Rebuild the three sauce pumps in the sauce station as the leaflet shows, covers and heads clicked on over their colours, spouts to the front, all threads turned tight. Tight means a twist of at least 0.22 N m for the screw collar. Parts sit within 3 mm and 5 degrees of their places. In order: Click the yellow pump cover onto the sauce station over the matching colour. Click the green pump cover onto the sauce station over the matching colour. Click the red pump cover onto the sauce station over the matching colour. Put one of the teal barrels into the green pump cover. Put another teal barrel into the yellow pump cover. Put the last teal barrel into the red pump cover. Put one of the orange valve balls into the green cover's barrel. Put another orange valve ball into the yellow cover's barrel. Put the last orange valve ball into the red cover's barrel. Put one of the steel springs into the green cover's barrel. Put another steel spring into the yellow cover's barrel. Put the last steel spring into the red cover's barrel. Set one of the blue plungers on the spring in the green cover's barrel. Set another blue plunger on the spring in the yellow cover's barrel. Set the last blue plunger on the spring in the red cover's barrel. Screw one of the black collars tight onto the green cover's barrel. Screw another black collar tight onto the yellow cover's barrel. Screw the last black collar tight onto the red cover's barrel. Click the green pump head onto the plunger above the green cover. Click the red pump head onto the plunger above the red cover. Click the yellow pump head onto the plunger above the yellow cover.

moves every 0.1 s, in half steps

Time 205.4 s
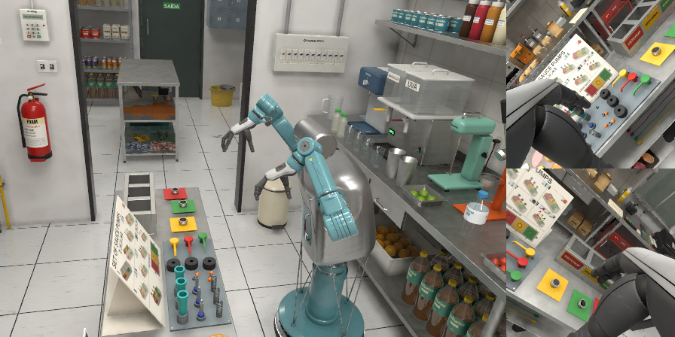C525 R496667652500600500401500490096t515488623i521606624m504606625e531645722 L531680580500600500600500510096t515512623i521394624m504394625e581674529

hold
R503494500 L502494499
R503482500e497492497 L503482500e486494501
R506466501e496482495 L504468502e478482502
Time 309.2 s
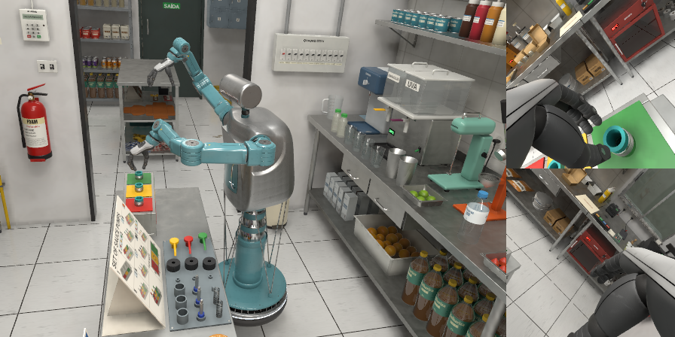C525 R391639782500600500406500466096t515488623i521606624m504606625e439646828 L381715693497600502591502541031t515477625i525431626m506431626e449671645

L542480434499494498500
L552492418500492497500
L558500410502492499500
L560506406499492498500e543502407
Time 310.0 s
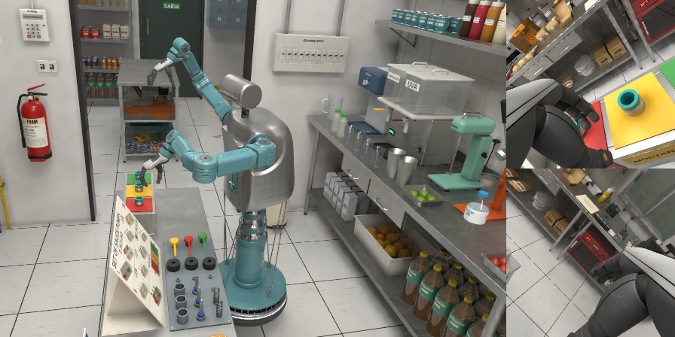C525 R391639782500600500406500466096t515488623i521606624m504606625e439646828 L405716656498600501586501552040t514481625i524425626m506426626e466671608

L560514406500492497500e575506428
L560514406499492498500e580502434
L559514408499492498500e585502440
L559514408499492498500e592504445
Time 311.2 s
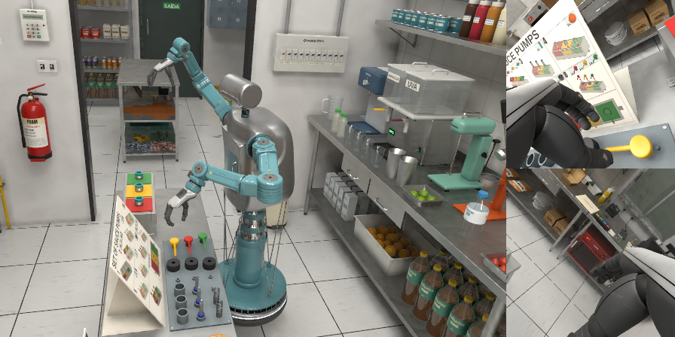C525 R391639782500600500406500466096t515488623i521606624m504606625e439646828 L443725596499600501575500566040t514481625i524425626m506426626e527674582

L560514406499492498500
L559512408500492500500
L559512408500492500500
L559512408500490500500
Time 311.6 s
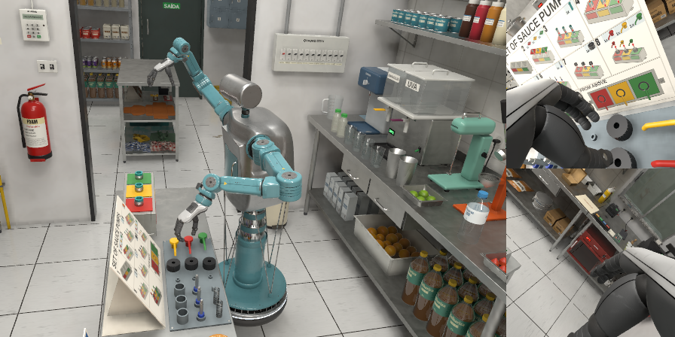C525 R391639782500600500406500466096t515488623i521606624m504606625e439646828 L454727578499600501572500570040t514481625i524425626m506426626e545672585

L559514408499490498500e554496518
L560514409499492498500e548500517
L559514408500492500500e538502515
L560512406498492501500
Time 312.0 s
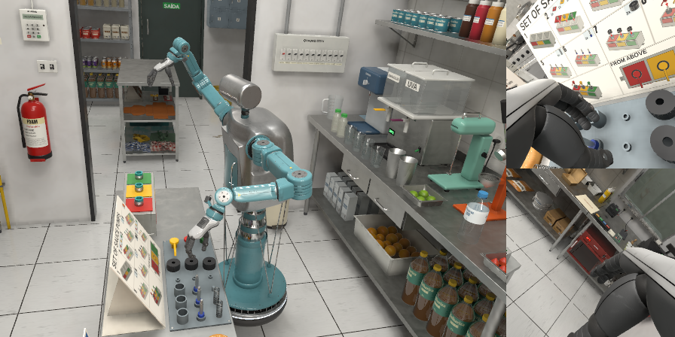C525 R391638782500600500406500466096t515488623i521606624m504606625e439646827 L468730556500600501566500575040t514481625i524425626m506426626e555671589

L561514408498492501500
L560518409499492498500
L557518409499492498500
L552520415500492500500
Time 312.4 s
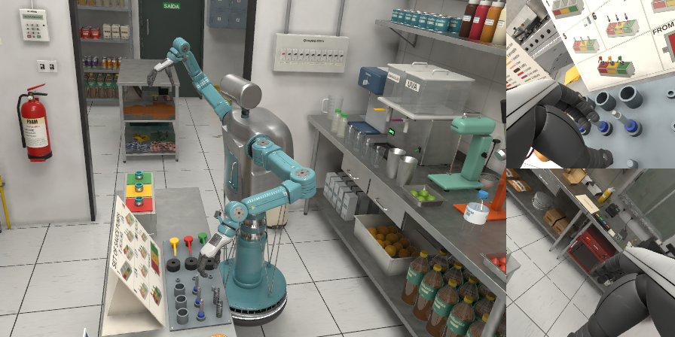C525 R391639782500600500406500466096t515488623i521606624m504606625e439646828 L481734536500600500562500578040t514481625i524425626m506426626e558670590

L547522428500492500500
L532524450
L517524470497496500500
L507514486
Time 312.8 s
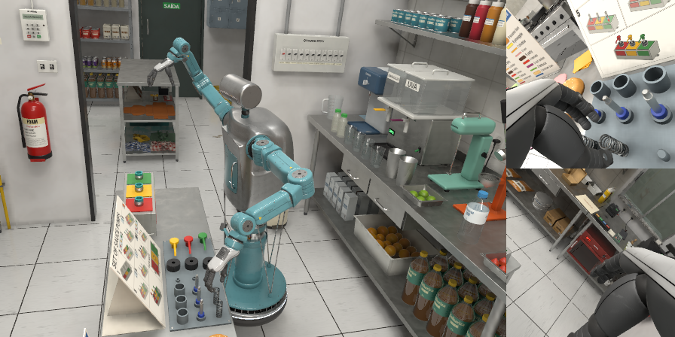C525 R391639782500600500406500466096t515488623i521606624m504606625e439646828 L487739527500600500559500581040t514481625i524425626m506426626e556671589

hold
hold
hold
L501516502t501493500i500506500m500505500
L503532503
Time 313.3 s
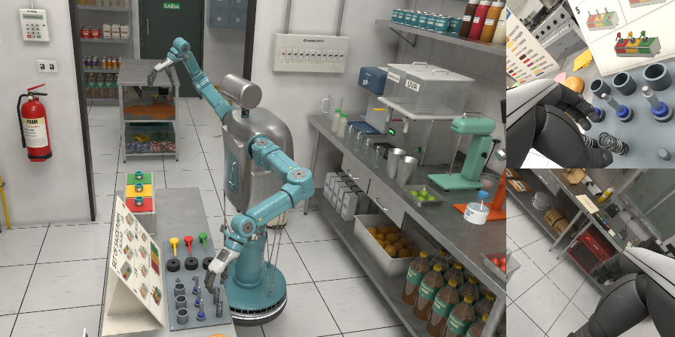C525 R391638782500600500406500466096t515488623i521606624m504606625e439646828 L487741527500600500559500581035t515478625i524428626m506428626e556671589

L501536502t500493500i500506500m501505500
L500528500t500494500i500507500m501505500
L502520499t500495500i500507500m500505500
L500512500t500495500i500507500m500506500
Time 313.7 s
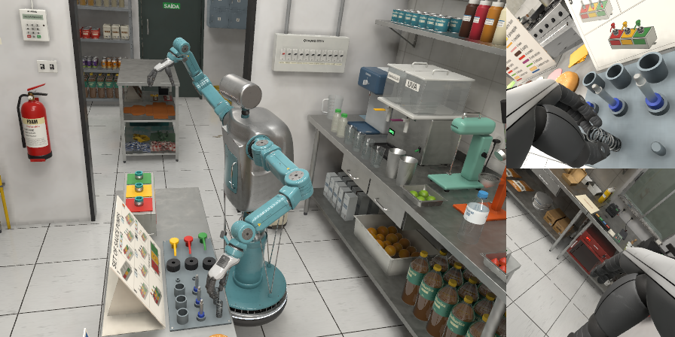C525 R391639782500600500406500466096t515488623i521606624m504606625e439646828 L487747527500600500559500581022t515471625i524435626m507434626e554671588

Lt500495500i500507500m500506500
L500502500t500495500i500507500m500506500
Lt500499499i500502499m500506499
L500498500m500503500
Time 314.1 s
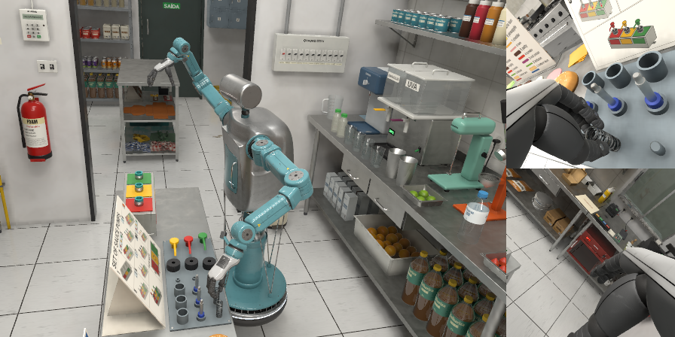C525 R391638782500600500406500466096t515488623i521606624m504606625e439646828 L487747527500600500559500581015t515470625i524440626m507440626e554671588

L500482500t501492498i499506498m500502499
L500460500t501486496i499508498m500503498
L498440504t501486497
L493432511t501488497e516498507
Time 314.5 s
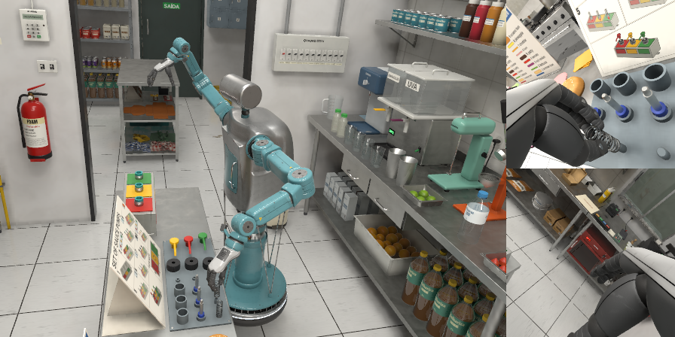C525 R391638782500600500406500466096t515488623i521606624m504606625e439646828 L487738527500600500559500581012t514468624i524441626m507440625e556670589

L477436532502502499500m499504498e518502509
L461446553502504499500t502489497m499505498
L448462572500504500500t502488497
L439476584t503487497i498508498
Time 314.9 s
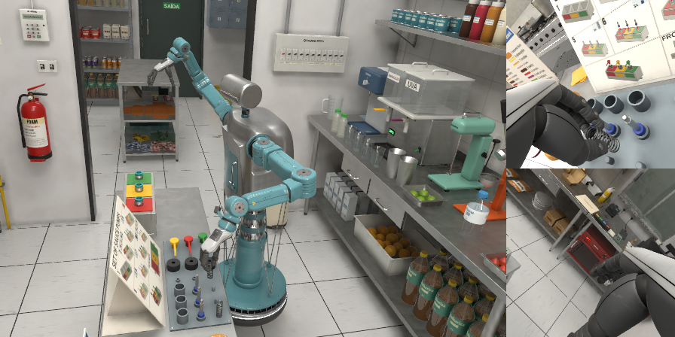C525 R391638782500600500406500466096t515488623i521606624m504606625e439646828 L478728540500600500561500579012t514468625i525441626m506440625e558670591

L435482588500502500500t503485496m500506498
L435484588502504499500i498509497
L436484586t502485495m500506497
L438486588501504502500
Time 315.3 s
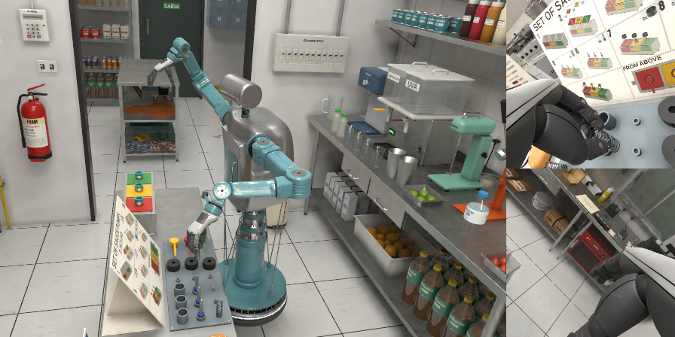C525 R391638782500600500406500466096t515488623i521606624m504606625e439646828 L466724556501600500562500579012t515467625i524441626m506440625e553670588

L436486589
L435484588500504500500
L436484586502504499500
L436484586502504499500
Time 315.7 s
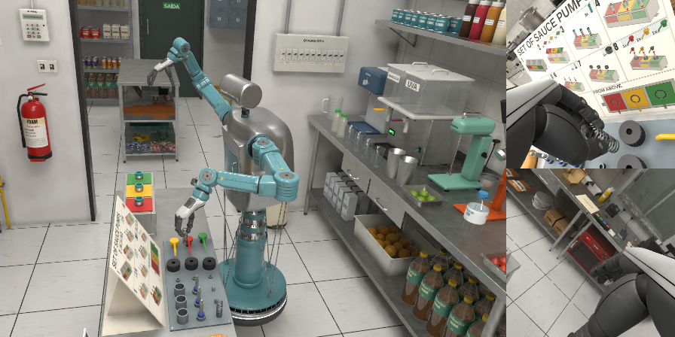C525 R391639782500600500406500466096t515488623i521606624m504606625e439646828 L451721577500600500564500577012t515467625i524441626m506440625e542672584

L436484586
L436484589500504500500e410500489
L436486589
L436484586500504500500
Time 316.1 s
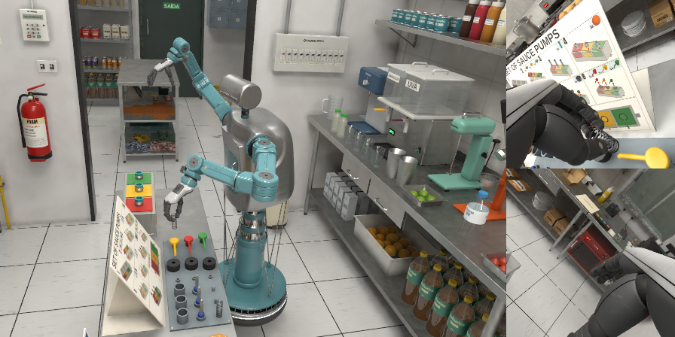C525 R391639782500600500406500466096t515488623i521606624m504606625e439646827 L439718594500600500566500575012t515467625i524441626m506440625e522672582

L436484586
L438484588500504500500
L436486589
L436484586500504500500e399490534
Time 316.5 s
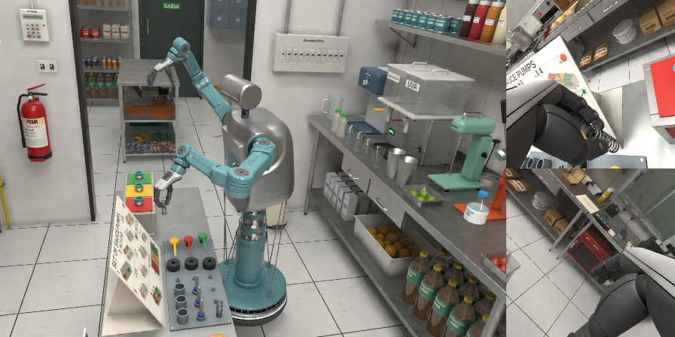C525 R391638782500600500406500466096t515488623i521606624m504606625e439646827 L424714615500600500568500574012t515467625i524441626m506440625e500672586

L436484586e402486542
L438484588501504502500e406488549
L438486588e410492554
L435484588500504500500e411490565
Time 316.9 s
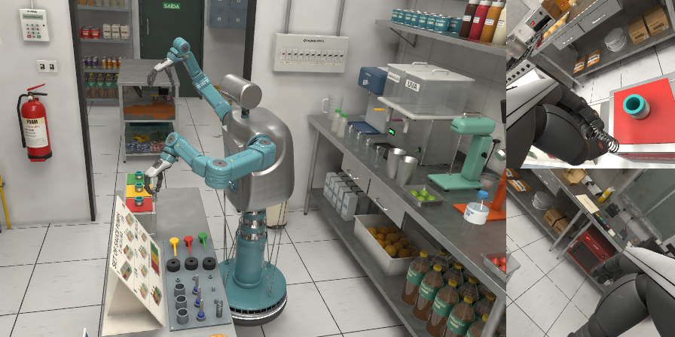C525 R391639782500600500406500466096t515488623i521606624m504606625e439646828 L410711634500600500569500572012t515467625i524441626m506440625e479670596

L435484588e418490570
L438484588501504502500e426488574
L438486588t503485496i498510497m500506498
L438486585500504500500
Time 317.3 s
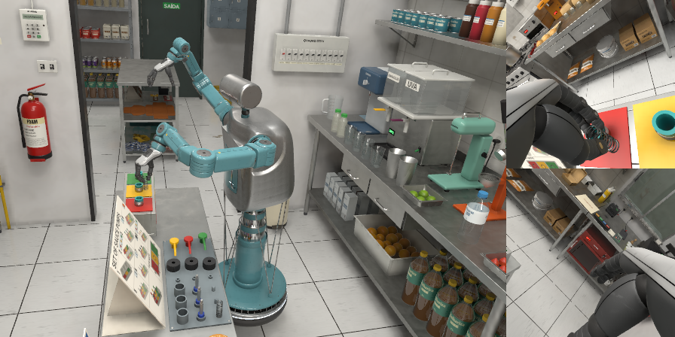C525 R391639782500600500406500466096t515488623i521606624m504606625e439646828 L397707653501600500571499571012t515467625i525441626m507440625e463667612

L441490580498504501500
L449496570
L465508549
L480518527501502502500
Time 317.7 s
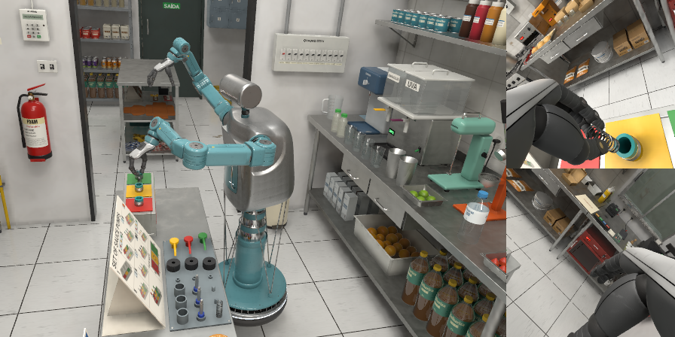C525 R391639782500600500406500466096t515488623i521606624m504606625e439646828 L387708666501600500572500570012t515468625i525441626m507440625e454667628

L490514510
Lt503489496i498508497m499504498
Lt503489497
hold
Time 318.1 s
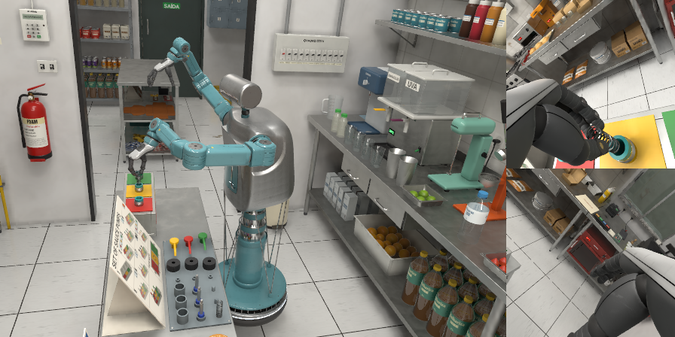C525 R391638782500600500406500466096t515488623i521606624m504606625e439646828 L387709667500600500572500569012t515468625i525441626m506441625e453668629

L502502499t503488497m500503499
L503508500502500506500
L504514499506500511500e508506481
L503518497
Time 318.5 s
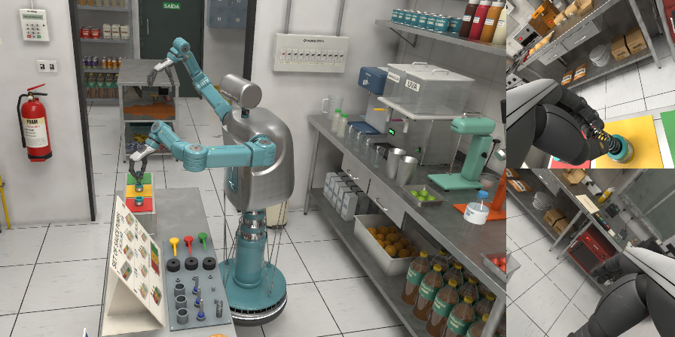C525 R391639782500600500406500466096t515488623i521606624m504606625e439646828 L387711666495600503572501569012t516468625i525441626m506440625e454669627

L502516499t502487496
L500510500
Li498509497m500504498
L500500500
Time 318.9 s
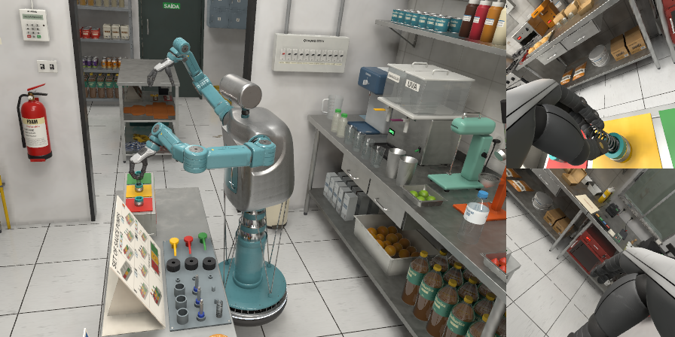C525 R391639782500600500406500466096t515488623i521606624m504606625e439646828 L387713666495600503572501569012t515468625i525441626m506440625e455670626

Lt502487496
L500502500
L500518500
L500532500
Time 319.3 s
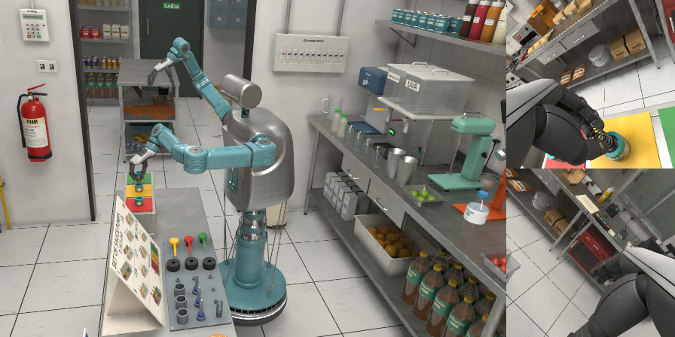C525 R391638782500600500406500466096t515488623i521606624m504606625e439646828 L387715666495600503572501569012t515468625i525441626m507440625e455671626

L500536500
L500530500
L500516500
hold
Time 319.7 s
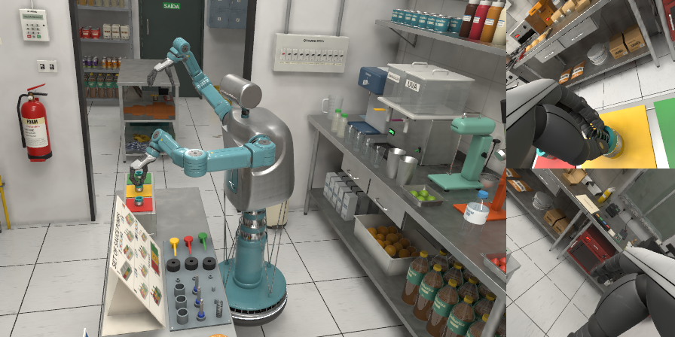C525 R391638782500600500406500466096t515488623i521606624m504606625e439646828 L387720666495600503572501569012t515468625i525441626m507440625e455674626

L500500500
hold
Lt502490497i498507498m500503499
Lt501497499i499502499m500501499
L500498500t500501500i500499500m500499500
Lt500501500i500499500m500499500
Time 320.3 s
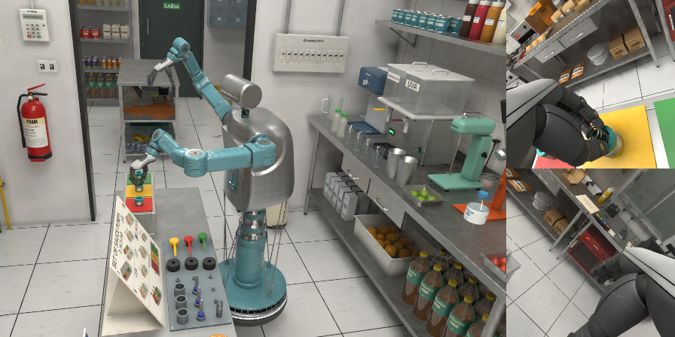C525 R391638782500600500406500466096t515488623i521606624m504606625e439646828 L387720666495600503572501569015t515469625i525439626m507439625e455674626

L500498500t500501500i500498500m500498500
L500496500t500502500i500498500m500497500
L502492499t500505500i500493500m500494500
L505480493t500510499i500489499m500489500
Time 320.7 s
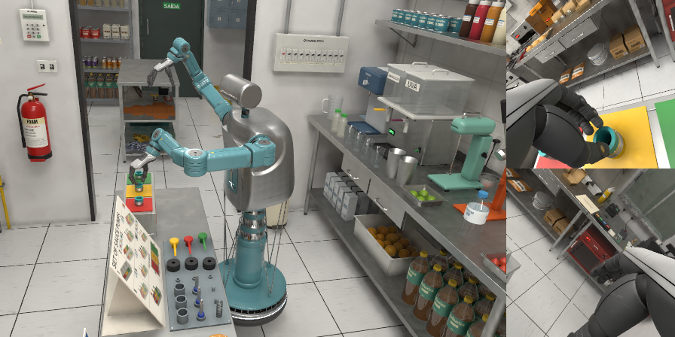C525 R391639782500600500406500466096t515488623i521606624m504606625e439646828 L387719666495600503572501569022t515472625i525435626m507435625e455674626

L512468483500498500500t500510499i499488499m500489500
L528470459t500507500i499492499
L542482437500498500500e537486435
L553492420499498498500
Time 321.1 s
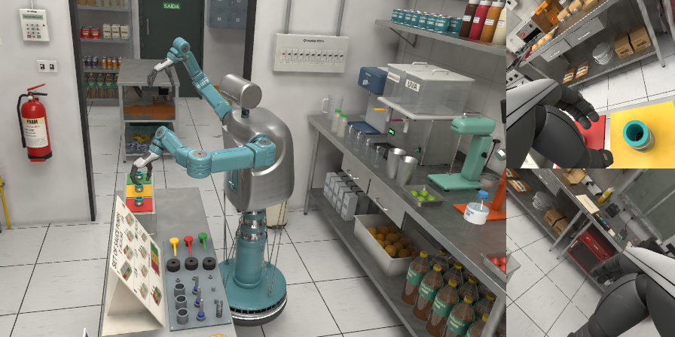C525 R391639782500600500406500466096t515488623i521606624m504606625e439646828 L394714656495600503571502570041t515481625i524425625m507425625e459671617

L560500412500496497500
L561506411
L561510411499498498500e575504428
L560512409499498498500e580502434
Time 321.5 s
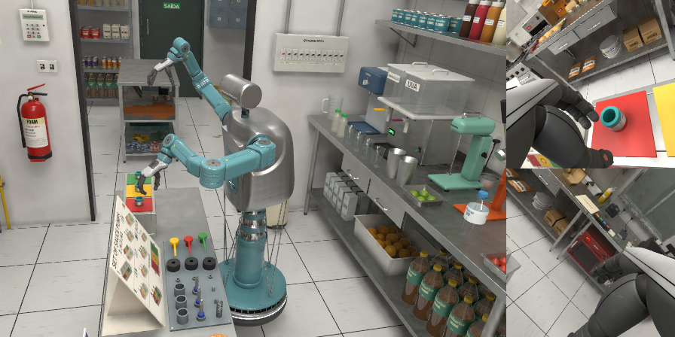C525 R391638782500600500406500466096t515488623i521606624m504606625e439646828 L407715637495600502570502571041t515481625i524425625m507425625e474672601

L560514409499496498500e584504438
L561516411500496497500e588506446
L561514411500496497500e593504452
L561512411e595504461
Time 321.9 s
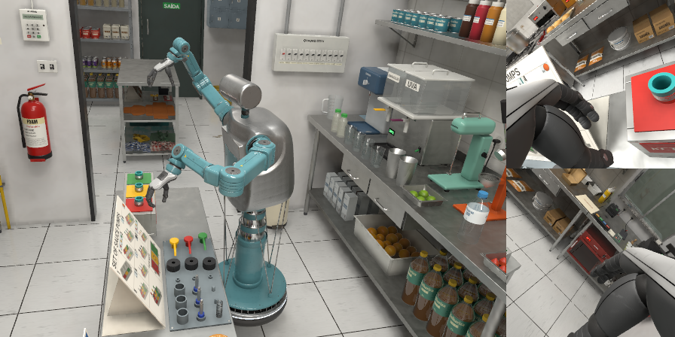C525 R391639782500600500406500466096t515488623i521606624m504606625e439646828 L420718617496600502568501573041t515481625i524425625m507425625e493673588

L561514411499498498500e600504467
L560516409499496498500e599502475
L560514409
L561516411499498498500
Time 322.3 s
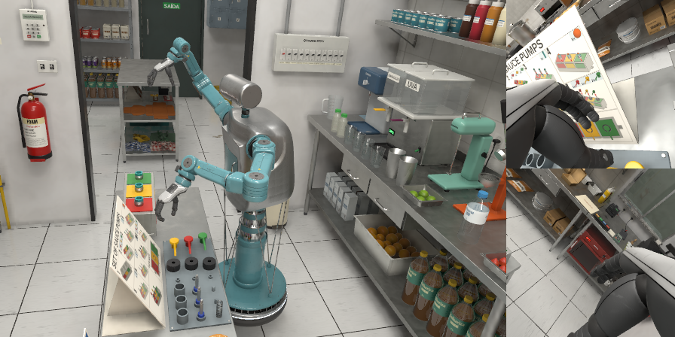C525 R391638782500600500406500466096t515488623i521606624m504606625e439646828 L431721600497600502567501574041t515481625i524425625m507425625e514673583

L561514411499496498500
L561514411
L561514411
L560514409500496500500
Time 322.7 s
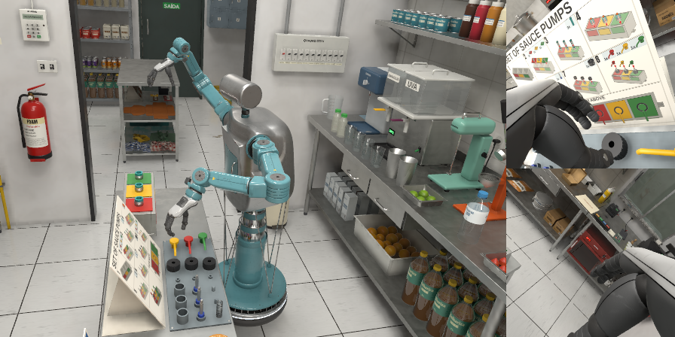C525 R391638782500600500406500466096t515488623i521606624m504606625e439646828 L446724579498600501565501576041t515481625i524425625m507425625e534673583

L560514409
L561514411499496498500
L561514411
L560514409499498498500
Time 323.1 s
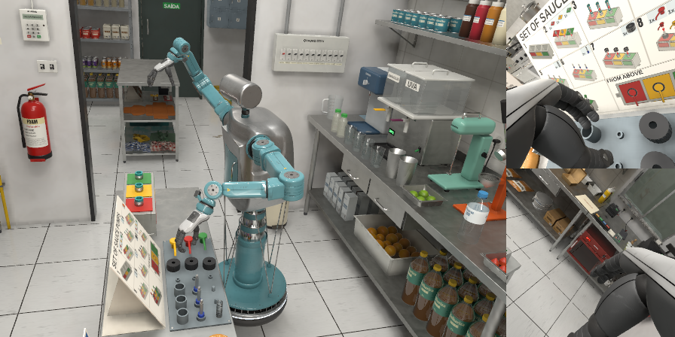C525 R391638782500600500406500466096t515488623i521606624m504606625e439646828 L459727559499600501564500577041t515481625i524425625m507425625e547671586

L560514409499496498500
L561514411e532500510
L561514411500496500500e522504508
L560514409
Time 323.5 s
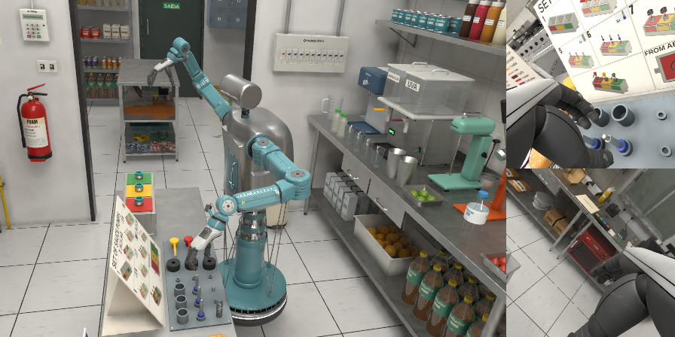C525 R391639782500600500406500466096t515488623i521606624m504606625e439646828 L470730542499600501562500578041t515481625i524425625m507425625e553671588

L561514411499496498500
L562518412
L558518413
L555520419497498500500
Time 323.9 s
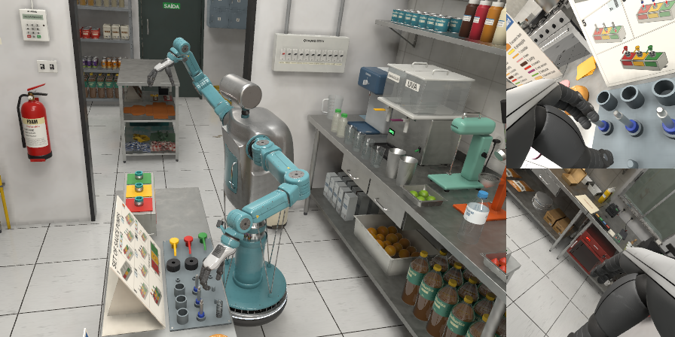C525 R391638782500600500406500466096t515488623i521606624m504606625e439646828 L483734523500600501561499579041t515481625i524425625m507425625e552671588

L548522429497496500500
L532524450
L518524472
L508516488
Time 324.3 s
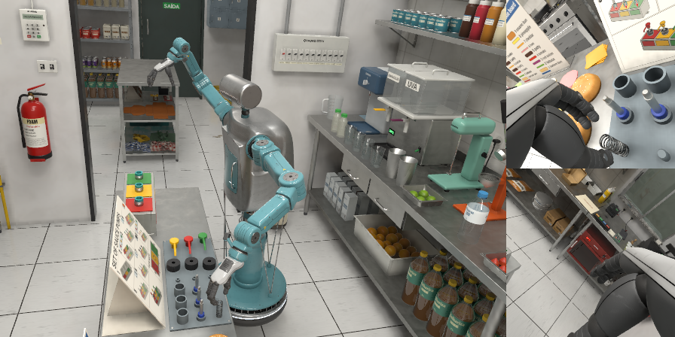C525 R391639782500600500406500466096t515488623i521606624m504606625e439646828 L491739512500600500559500580041t515481625i524425625m507425625e548672586

hold
hold
hold
L498514501t500493500i500504500m500505500
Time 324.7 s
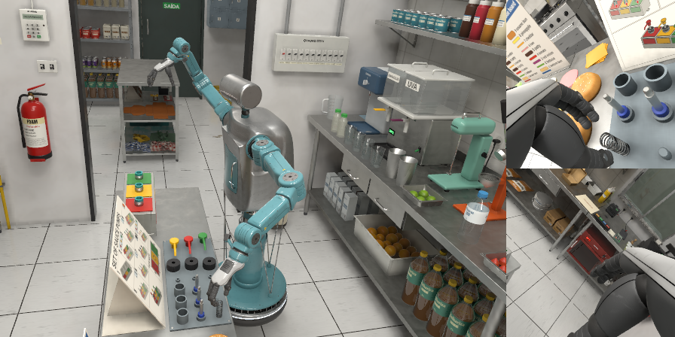C525 R391638782500600500406500466096t515488623i521606624m504606625e439646828 L491739512500600500559500580041t515481625i524425625m507425625e548673586

L498530501
L500534500t500493500i500504500
L500530500t500494499i500504500m500505500
L500520500t500495499i500504500m500505500
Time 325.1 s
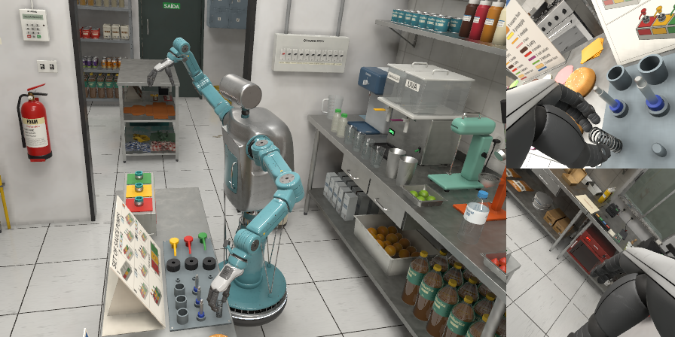C525 R391638782500600500406500466096t515488623i521606624m504606625e439646828 L491746512500600500559500580027t515473624i524430625m507432625e546674585

L500512500t500495500i500504500m500505500
L500506500i500504500m500505500
Lt500497500i500504500m500505500
Lt500496500i500504500m500505500
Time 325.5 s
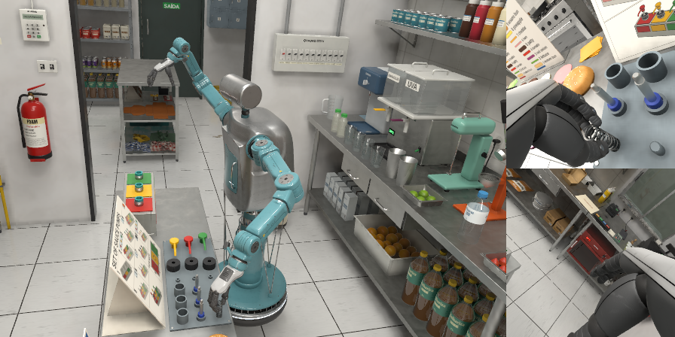C525 R391638782500600500406500466096t515488623i521606624m504606625e439646828 L491747512500600500559500580017t515469624i524435625m507438625e545674585

Lt500496500i500504500m500505500
Lt500501500i500504500m499500500
L500496500i500504500
L500480500t500497499i501500500m500502499
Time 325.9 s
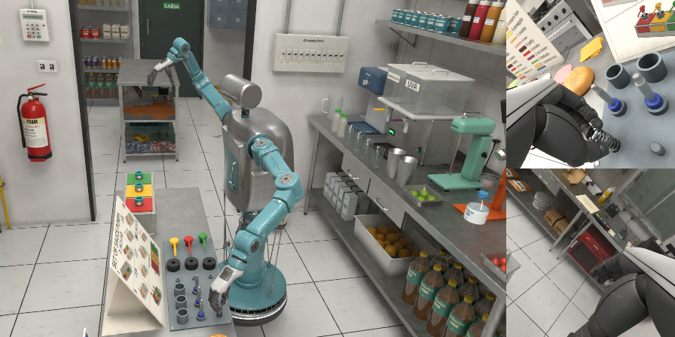C525 R391639782500600500406500466096t515488623i521606624m504606625e439646828 L491746512500600500559500580016t515470625i524439626m506438625e545674585

L500460500t501490498i500501500m500505499
L497436503t501487497i499502499m500506498
L494422508t501490498
L482422522502502499500t500491497i499505498
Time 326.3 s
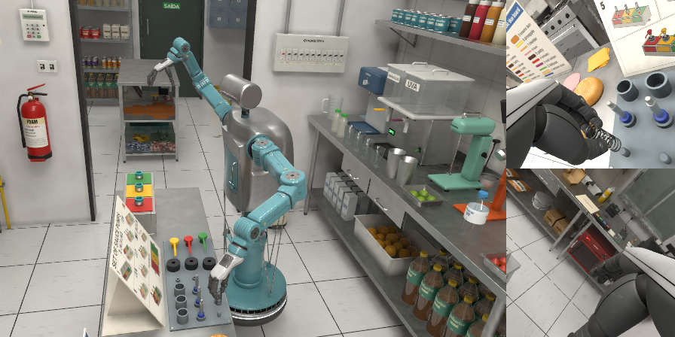C525 R391638782500600500406500466096t515488623i521606624m504606625e439646828 L490735512500600500559500580013t516466624i524438626m506439626e549672586

L471430540
L453448559500504500500t500490497m500506498
L442464574t501489497e514500504
L435478582500504500500t501488496i499505498m500507497e504506499
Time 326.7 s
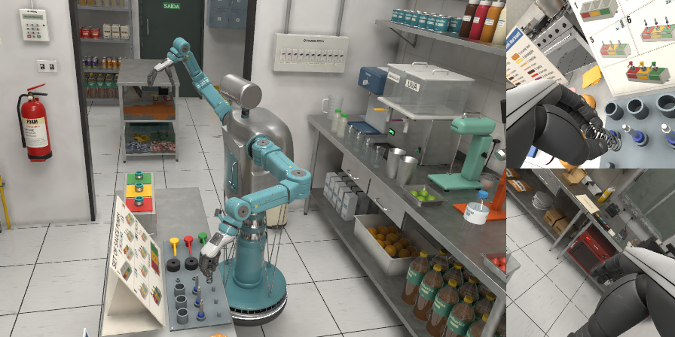C525 R391639782500600500406500466096t515488623i521606624m504606625e439646828 L479722526500600499561500579013t515467624i524438625m506440626e553670588

L434484583t501487496i499506498
L434486586503504500500
L434488586503504500500
L432488584500504500500
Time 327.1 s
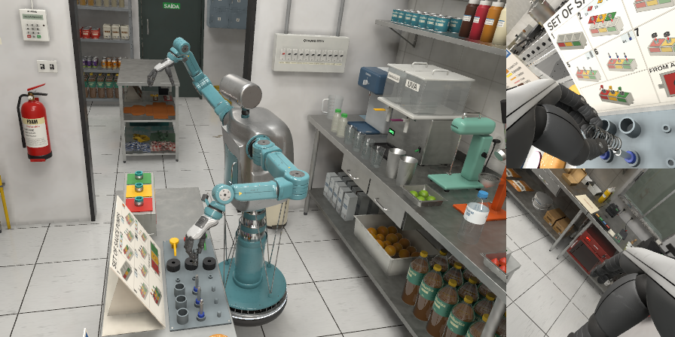C525 R391638782500600500406500466096t515488623i521606624m504606625e439646828 L465719545500600500563500578012t515467624i524438625m507440625e551671587

L432488584500504500500
L434486586
L434486586502504499500
L432486584
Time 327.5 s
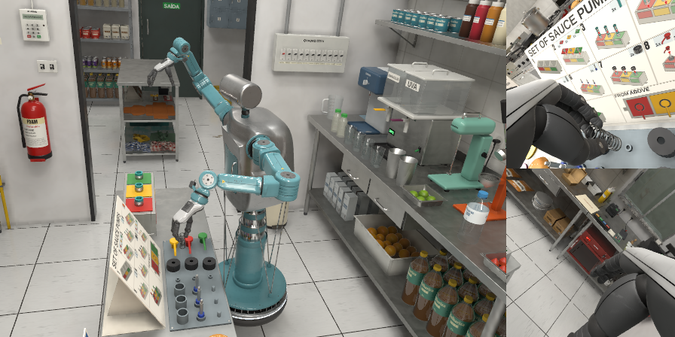C525 R391638782500600500406500466096t515488623i521606624m504606625e439646828 L451716563500600500565500576012t515467624i524438625m507440625e542671584

L432486584500504500500
L432486584501504502500
L434486586503504500500e421496492
L434486586500504500500
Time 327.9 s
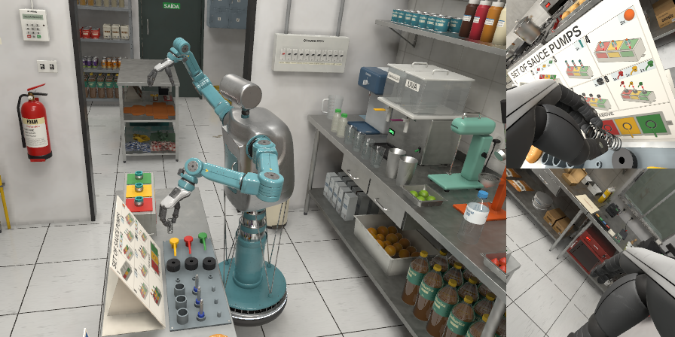C525 R391639782500600500406500466096t515488623i521606624m504606625e439646828 L436713581500600500567500574012t515467624i524438625m507440625e527672582

L434486583500504500500
L435488585
L434486586500504500500
L432486584
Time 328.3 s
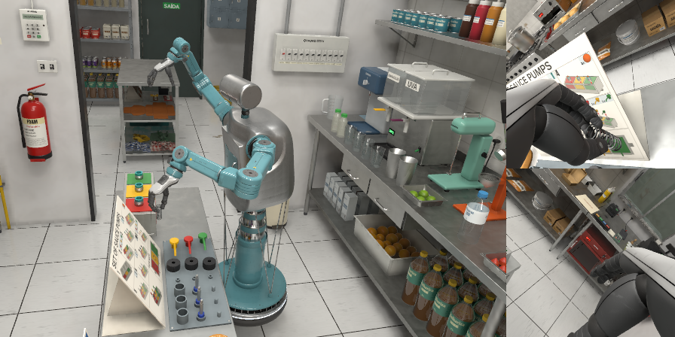C525 R391638782500600500406500466096t515488623i521606624m504606625e439646827 L422710600500600500569500572012t515467624i524438625m507440625e507671584

L432486584500504500500e405488529
L434486586e407486535
L435486585500504500500e409490541
L434488583500504500500e413490549
